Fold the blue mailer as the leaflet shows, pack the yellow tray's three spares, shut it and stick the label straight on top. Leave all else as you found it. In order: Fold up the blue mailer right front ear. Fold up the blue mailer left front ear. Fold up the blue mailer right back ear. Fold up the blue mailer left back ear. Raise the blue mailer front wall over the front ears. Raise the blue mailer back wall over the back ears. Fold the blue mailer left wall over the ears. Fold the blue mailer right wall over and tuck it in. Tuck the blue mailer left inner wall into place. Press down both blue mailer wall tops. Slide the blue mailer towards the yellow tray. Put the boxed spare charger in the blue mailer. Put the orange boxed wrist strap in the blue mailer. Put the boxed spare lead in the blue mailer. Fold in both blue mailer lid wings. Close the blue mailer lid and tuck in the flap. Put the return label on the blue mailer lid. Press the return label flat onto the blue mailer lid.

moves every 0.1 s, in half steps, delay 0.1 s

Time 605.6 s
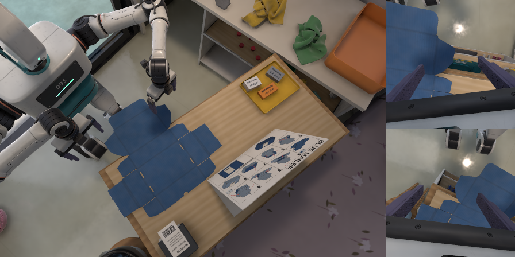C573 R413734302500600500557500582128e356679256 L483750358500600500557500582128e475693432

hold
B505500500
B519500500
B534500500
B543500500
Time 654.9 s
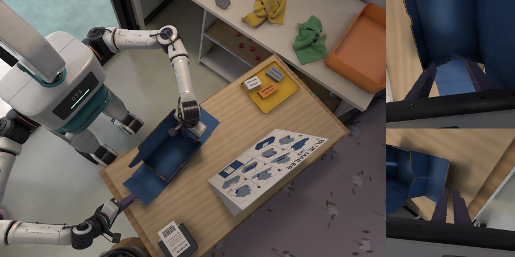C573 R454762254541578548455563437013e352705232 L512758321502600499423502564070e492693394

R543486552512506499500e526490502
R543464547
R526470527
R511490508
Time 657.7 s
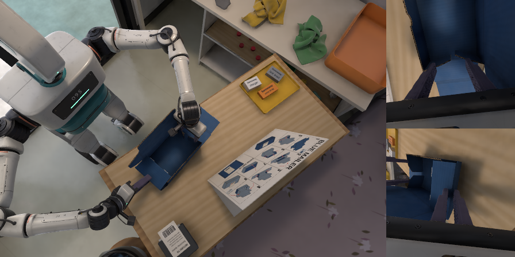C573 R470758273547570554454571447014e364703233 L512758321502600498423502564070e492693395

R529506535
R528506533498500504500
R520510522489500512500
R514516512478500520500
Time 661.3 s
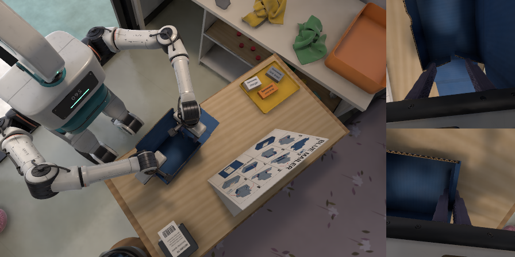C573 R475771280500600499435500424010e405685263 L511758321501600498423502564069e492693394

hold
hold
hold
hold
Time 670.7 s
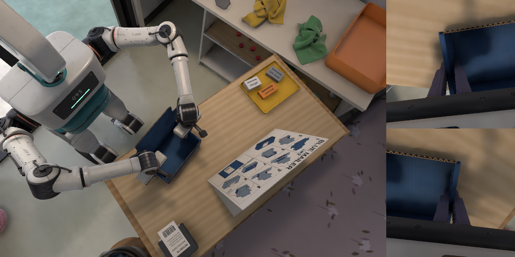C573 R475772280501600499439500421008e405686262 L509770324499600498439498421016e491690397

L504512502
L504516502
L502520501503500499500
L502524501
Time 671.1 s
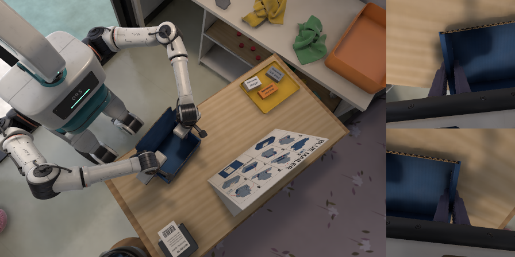C573 R475772280501600499439500421008e405686262 L509770324500600499439499421015e491690396

L502528501503500499492
L502532501
hold
hold
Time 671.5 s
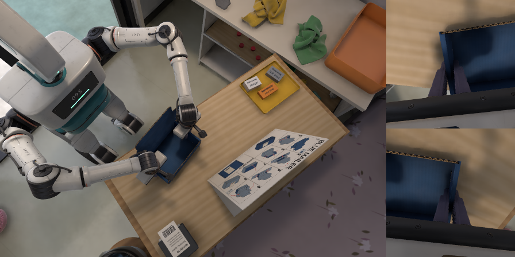C573 R475772279501600499439500421008e405686262 L509770324500600499439500420010e491690396

L499530497
hold
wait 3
R498508499502500501524 L499516497499500502523
R498504499 L499504497
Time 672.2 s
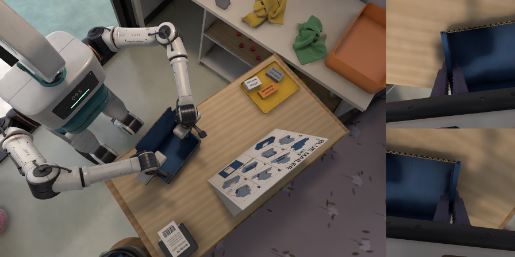C573 R475772279501600499439500421008e405686262 L509770324501600500439501421009e491690396

R498502499 L499502497
hold
hold
hold
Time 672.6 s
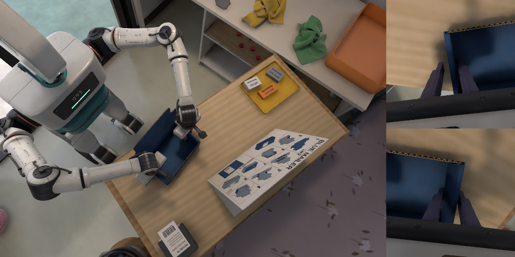C573 R475773279500600500439500421032e404686262 L509771324500600500439500421032e491690396

hold
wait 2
L500500500
R497500501
hold
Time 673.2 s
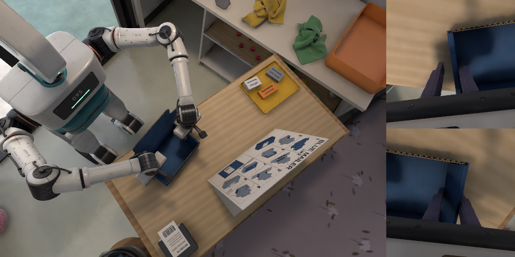C573 R475772279500600500439500421032e404686262 L509771324500600500439500421032e491690396

hold
hold
R493494492500500500490 L493502492500500500482
R487490486500502500490 L488504485500502500500
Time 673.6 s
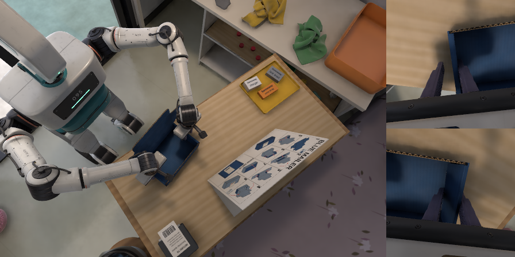C573 R475772279500600500439500421032e404685262 L509771324500600500439500421032e491690396

R489492490500502500490 L490504488
L497502496
R500500500499500502486
hold
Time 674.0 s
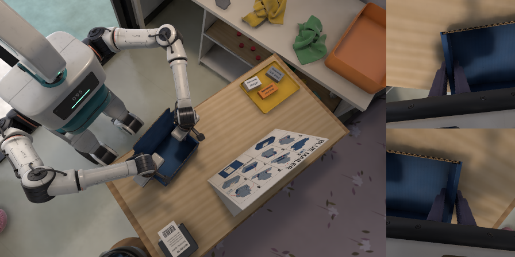C573 R473771278500600500438500421017e402684260 L507771322500600500439500421014e491690394

R500504500
R500508500
hold
L500500500
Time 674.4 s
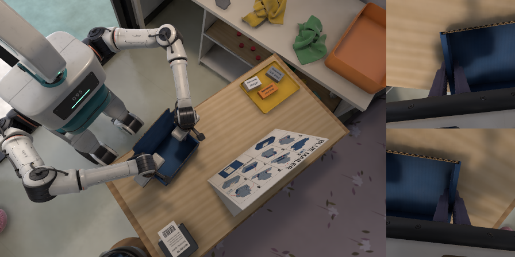C573 R473772277500600499439499421009e403685261 L507771322500600500439500421014e491690394

hold
hold
hold
hold
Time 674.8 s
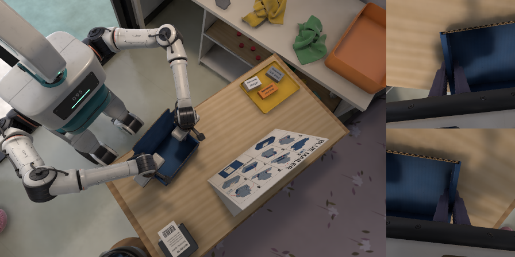C573 R473772277500600499439499421009e403685261 L507771322500600500439500421014e491690394

L500492500
R500500500503500499500 L500454500
L499414497
L496402491494510499500
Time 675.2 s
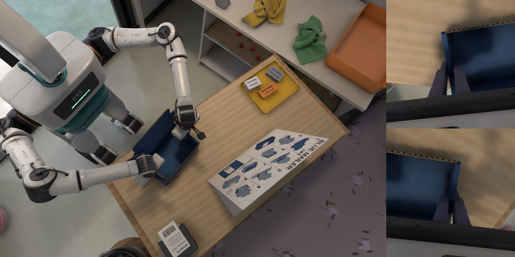C573 R473772277500600500438500421009e403685260 L508764322500600499439500421014e490688395

L491414482485522499500e490468520
L486444466473536500500e499486531
L480476456464548499500
L479492453462552498500
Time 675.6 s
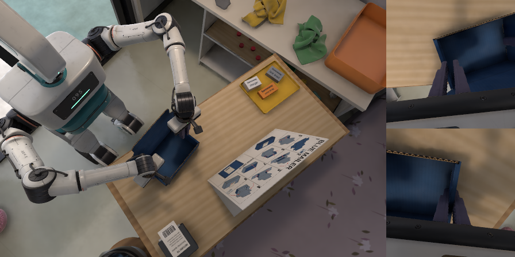C573 R473772277500600500439500421009e402685260 L505748316500599485424490436014e489682399

L480492451461552498500
L479492450461552498500
L479492450460554499500
L479492450460554499500
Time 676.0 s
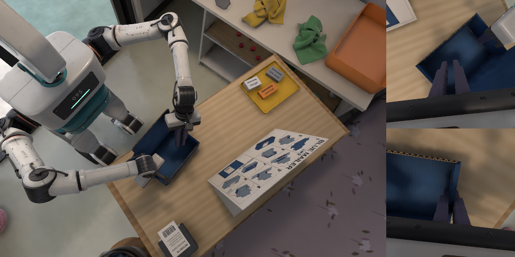C573 R473772277500600500439500421009e402685260 L501747305490590458405479476014e492690407

L479492450458552498500
L479490450458552498500
L480492451461554498500
L479492450461554498500
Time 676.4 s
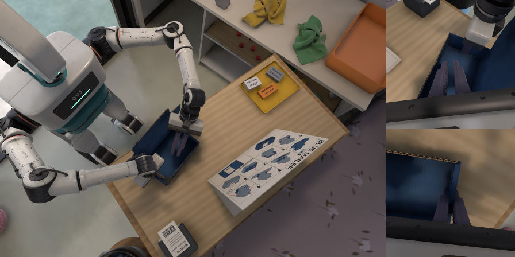C573 R473772277500600500439500421009e402685260 L497745296473577442404479516014e495702407

L477494449461552498500
L472498445461550498500
L468506440463546497500
L464518443476530499500
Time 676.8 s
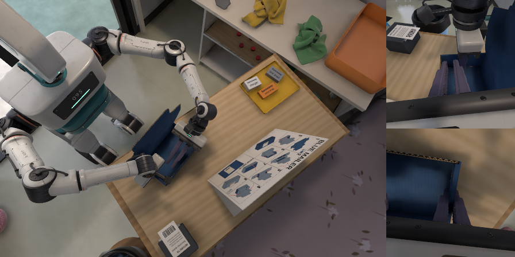C573 R473772277500600500439500421009e402685260 L491744283447558437421494561014e495714395

L462526448489514499500
L464530452
L468532458498500499500
L482530475
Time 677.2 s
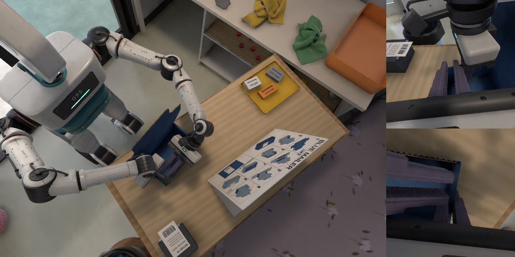C573 R473772277500600500439500421009e402685260 L483750272441553439428499569014e492720381

L493526492
L500524500
L502528501
R502496501 L502534501e499506502
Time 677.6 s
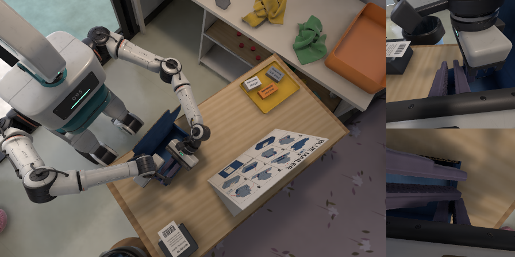C573 R473773277499600501438500421009e403685260 L481753269441552438428500569014e491723380

R502498501 L501546503
R502500501 L501554503
L502564501
L502574501
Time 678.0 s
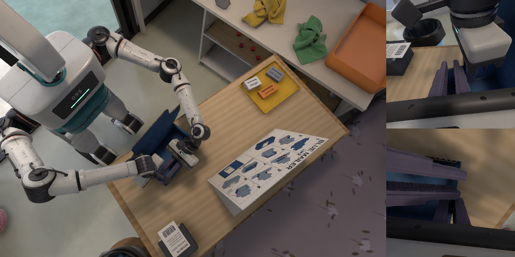C573 R473773277501600500439500421009e402685260 L481754269440549437428502570015e491723380

R504500502 L502580501
L502580501
R504504497502500501500 L502504496502500501500
L502504496
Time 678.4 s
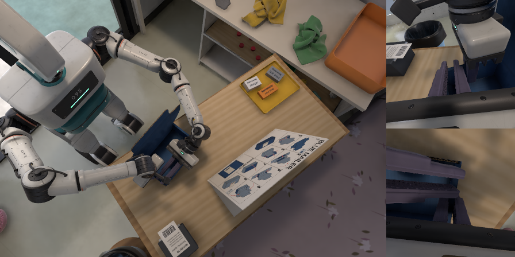C573 R473773277501600501438501421009e402686259 L482754269440547435428504569014e491725380

hold
hold
hold
R498498499499500502503
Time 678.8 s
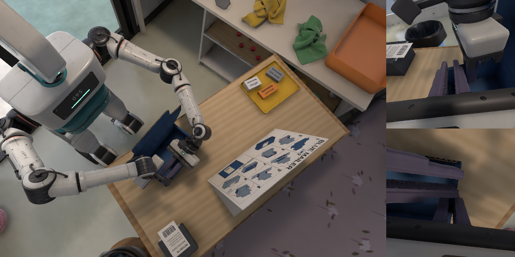C573 R473773277501600501438502421009e402686259 L482754269440547435428503569014e491725381

R498494499
hold
R504494502
hold
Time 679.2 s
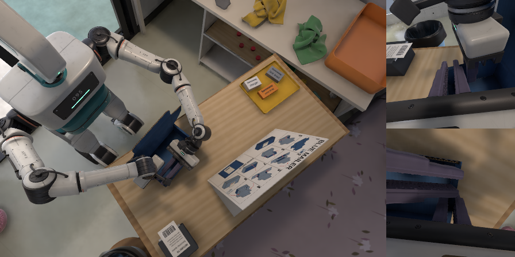C573 R473772277500600501438501422012e402686259 L482754269440547436428503569014e491725380

hold
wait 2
L496498503509500496518
L498488508517500493500
R500500500 L519468533512500495500
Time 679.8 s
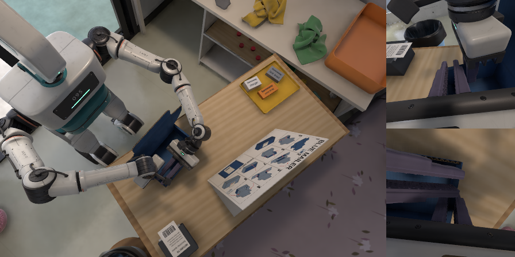C573 R473772277500600501438501421013e402685260 L482754269440548436428502569014e491724380

L545454560508496497500
L554458578518478500500
L542468583530460502500
L539490572539446502500e514438598
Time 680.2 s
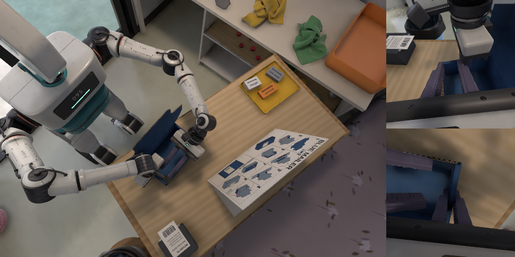C573 R473772277501600500439501421012e402685260 L489747280446557439423496564032e494716389

R497502501500500500500 L530502563544440503500
L526506559546436502500
L525508560548436503500
L526508559548436503500
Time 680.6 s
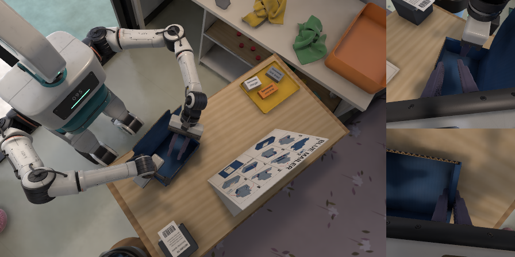C573 R473772277501600501439501421012e402685260 L496746295472576441404481520032e495702406

L526508559548436503500
L526508559548436503500
L526508559548436503500
L526510559548436503500e476452451
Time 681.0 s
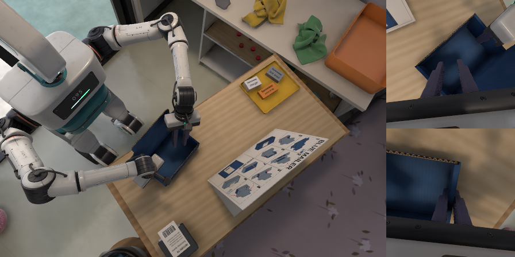C573 R473772277501600501438501421012e402685260 L501747306492592461406480472032e492688406

L525514556546438502500
L520540544538450502500
L513574532524468501500
L507598517513484500500
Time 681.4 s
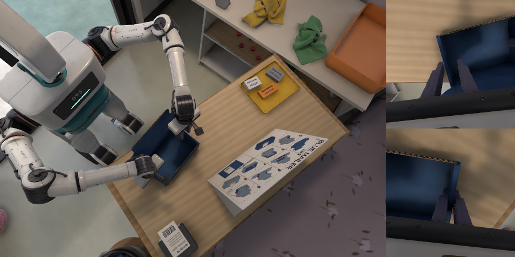C573 R473772277501600501438501421012e402685260 L506752320501600495433497426032e488682396

L502598505
L500562500
L500520500
hold
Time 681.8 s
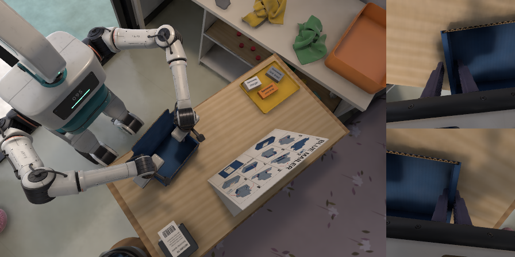C573 R473772277501600501438501421012e402685260 L507771322500600502439502421032e490689393

hold
R500500500500500500520
hold
hold
hold
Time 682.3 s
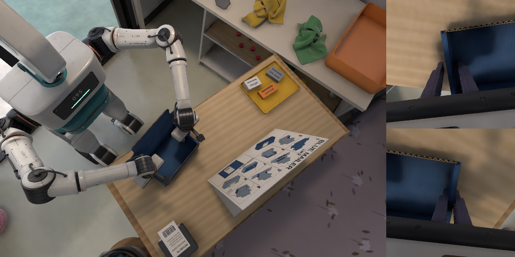C573 R473772277501600501439501421012e402685260 L507771322500600501439501421032e490689393

hold
hold
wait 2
R500460500503500504500 L500462500503500504500
R496420498505502507500 L503424499505502507500
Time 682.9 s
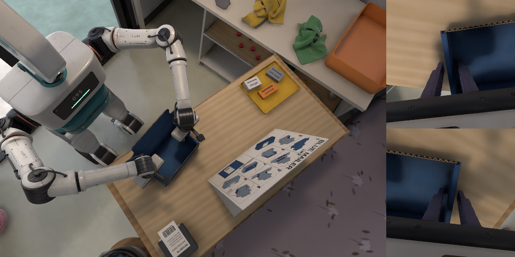C573 R473772277501600500439501421032e402685260 L507771322500600501438501421032e490689393

R492410494505502507500 L506416505505502507500
R488430489505500507500 L511436513506502505500
R487470486503500506500 L513474514
R490510486 L510512512
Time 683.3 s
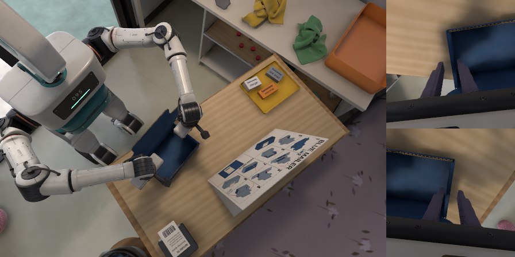C573 R471755276496600504438501422032e400680261 L509755323496600505438501422032e488685391

R493532492 L507532508
R499532497 L503532504
R498530499 L502530501
hold
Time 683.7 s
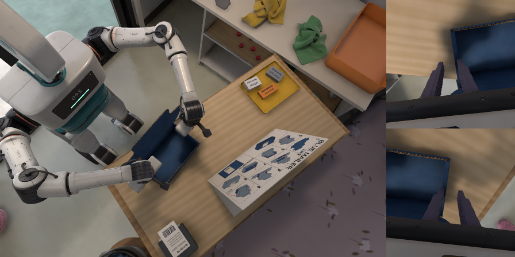C573 R470756274496600505438501422032e399681259 L510756325496600505437501422032e489686392

hold
hold
R497490496499500506508 L504490502505500503518e493490492
R494454490499498506500 L510452503504502502500e489476492
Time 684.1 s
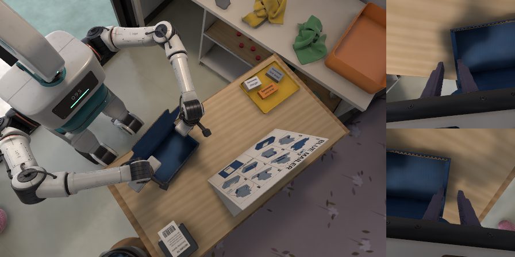C573 R470757274497600505438502422032e399681259 L510757324496600503437500422032e489686393

R475426466499488502500 L530422502494518499500e490474502
R446426444498476499500 L549416505486538497500
R426442434501458498500 L555446495479554498500
R418450446501440498500 L547472484472566497500
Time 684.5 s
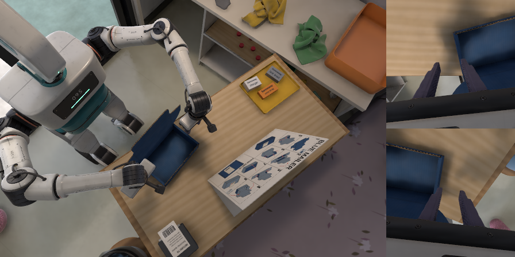C573 R464744267495600504445501416040e393676257 L516743325496600500427497432050e487682393

R420456481499428497500e423480471 L534490475470572498500
R430462518499422497500 L522500471470572498500
R439468547499420497500 L513510466470572498500
R445472566501418498500 L507516461468572497500
